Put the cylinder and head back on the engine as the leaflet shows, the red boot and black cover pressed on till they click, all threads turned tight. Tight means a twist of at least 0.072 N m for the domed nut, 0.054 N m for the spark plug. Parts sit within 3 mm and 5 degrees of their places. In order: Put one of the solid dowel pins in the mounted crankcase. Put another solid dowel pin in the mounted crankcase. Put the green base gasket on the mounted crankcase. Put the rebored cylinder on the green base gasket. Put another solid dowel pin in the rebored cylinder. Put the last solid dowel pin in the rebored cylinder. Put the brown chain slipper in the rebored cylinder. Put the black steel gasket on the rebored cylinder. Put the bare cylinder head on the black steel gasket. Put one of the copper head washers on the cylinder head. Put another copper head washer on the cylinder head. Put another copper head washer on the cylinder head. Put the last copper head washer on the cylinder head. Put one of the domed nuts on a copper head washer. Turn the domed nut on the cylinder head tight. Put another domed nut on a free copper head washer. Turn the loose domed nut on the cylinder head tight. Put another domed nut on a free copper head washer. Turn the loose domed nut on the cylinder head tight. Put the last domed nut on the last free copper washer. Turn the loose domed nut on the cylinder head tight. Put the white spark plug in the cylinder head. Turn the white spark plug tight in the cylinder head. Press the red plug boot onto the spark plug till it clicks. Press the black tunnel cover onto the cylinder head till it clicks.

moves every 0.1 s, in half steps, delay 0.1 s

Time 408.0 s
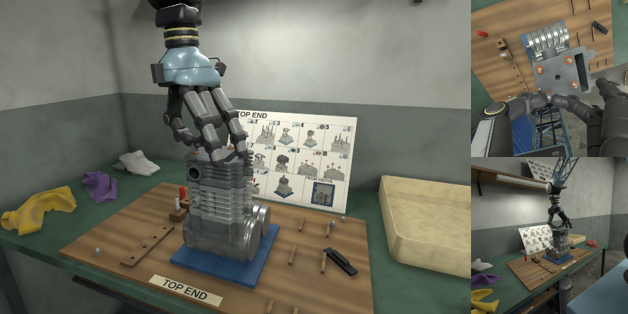C519 R479537372505600494561492421005t500484658i530595676m500513660r470595676e418413293

R498502499500592500500
R498502499499592502500
R498502499500592500500
R498502499500592500500t500505497m500491495r500499500e505502503
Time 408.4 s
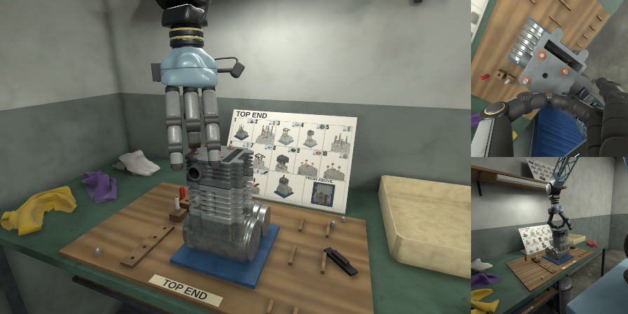C519 R479537372500600492500492400005t500484658i530595676m500513660r470595676e418414296

R498502499500568500500t500502499m500496498
R498502499499536502500t500499500m500500501r500501500
R498502499500506500500m500501500r500501500
R498502499500490500500t500499500m500502500
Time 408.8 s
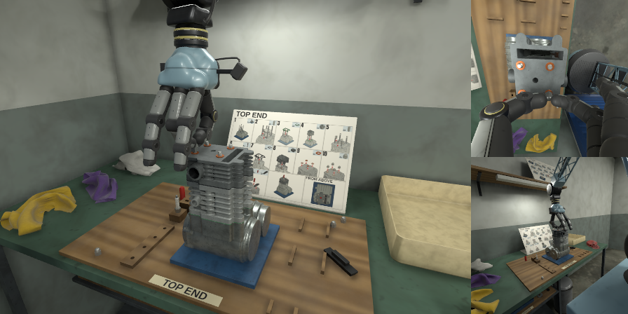C519 R479537372497600492460492409005t500483658i530595676m500512660r470596676e419414296

R500502500500462500500t500499500
R499502502500432500500t500498500m500503500
R499500502500412500500t500497500m500503500
R498498499500408500500t500498500i500514492m500503500r500514492
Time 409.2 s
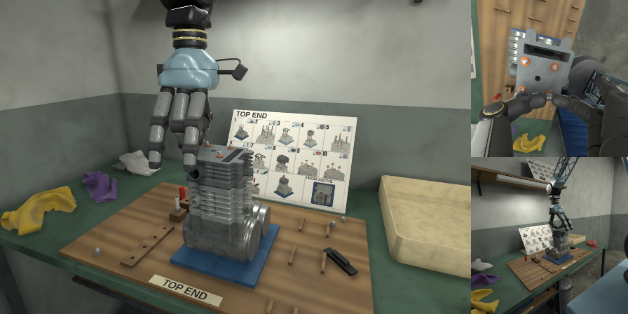C519 R479537372500600492492492401009t500482658i530595676m500515660r470596676e419414295

R500498500500408500500i500517491r500517491
R500500500500408500500i500517490r500520488
R500500500500408500500i500515490r500515489
R500500500500410500500i500513490
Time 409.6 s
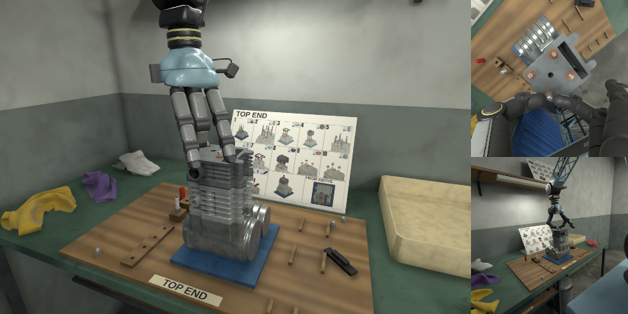C519 R479537372504600493555492417013t500480658i530612667m500517660r470615665e418413293

R500498500500412500500i500510492r500507493
R499500497500414500500i500506495r500505496
R500500500500416500500r500504497
R500500500500416500500
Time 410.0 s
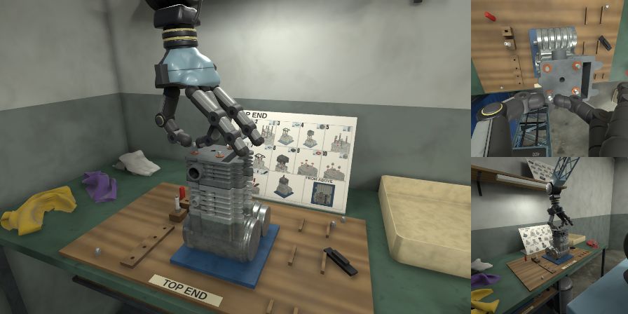C519 R479537372507600497593492465013t500480658i530623658m500517660r470624657e417413290

R500498500500416500500
R501500498501418498500
R499500497500420500500
R500500500500420500500e506498485
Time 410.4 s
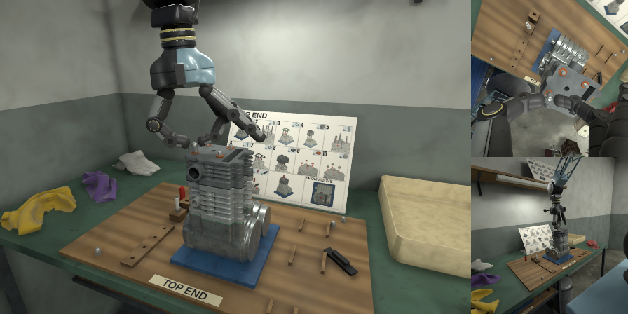C519 R479537372508600502597492523013t500480658i530624657m500517660r470625657e416412288

R500500500500420500500
R501500498500420500500
R500500500500420500500
R500500500500420500500
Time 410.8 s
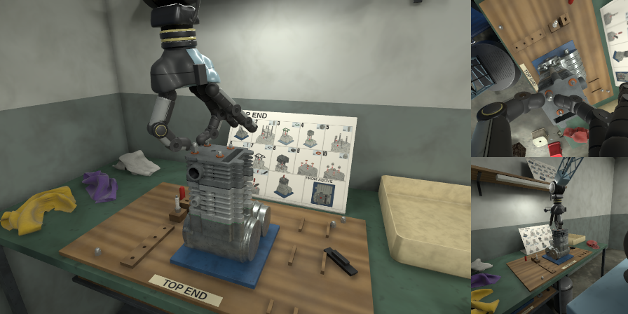C519 R479537372506600505569492572013t500480658i530624657m500517660r470625657e417412285

R501500498500420500500
R501500498500420500500
R500500500500418500500
R500500500500416500500
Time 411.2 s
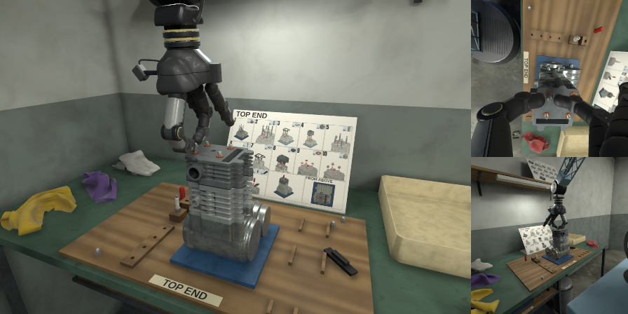C519 R479537372502600508519492598013t500480658i530624657m500517660r470625657e419412284

R500500500500416500500
R502500501498416499500
R502500501498416499500e528506495
R500500500500414500500
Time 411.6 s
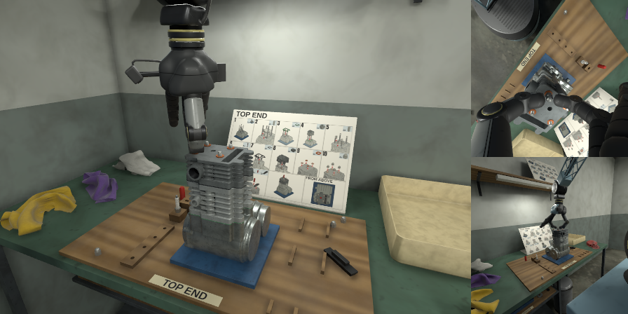C519 R479537372497600507460493591013t500480658i530624657m500517660r470625657e423413284

R501500498500412500500
R500500500500408500500
R499500502500408500500
R501500498500408500500
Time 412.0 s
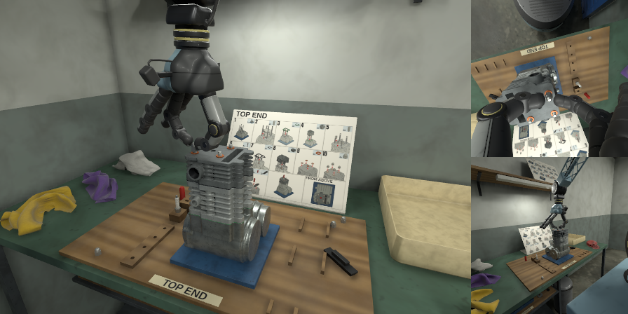C519 R479537372494600504413492550013t500480658i530624657m500517660r470625657e429414283

R501500498498408499500
R500500500498408499500
R499500502500428500500
R502500501500462500500
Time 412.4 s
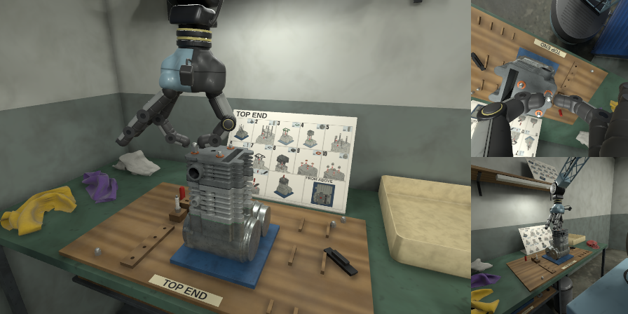C519 R479537372492600499401492487013t500480658i530624657m500517660r470625657e434416283

hold
hold
hold
hold
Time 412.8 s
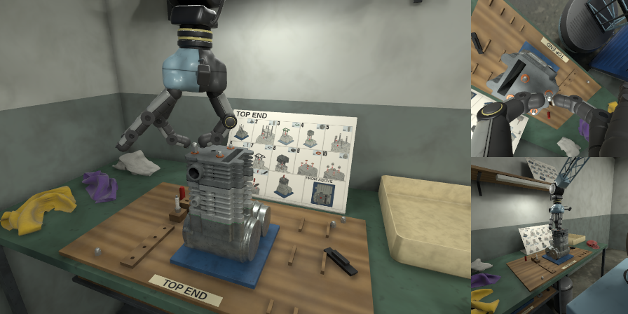C519 R479537372493600498403492478013t500480658i530624657m500517660r470625657e434416283

R498498499t500504500m500496500
Rt500505500m500495500
Rt500505500m500495500
R500500500500508500500t500499500m500495500
R498500499499538502500m500495500
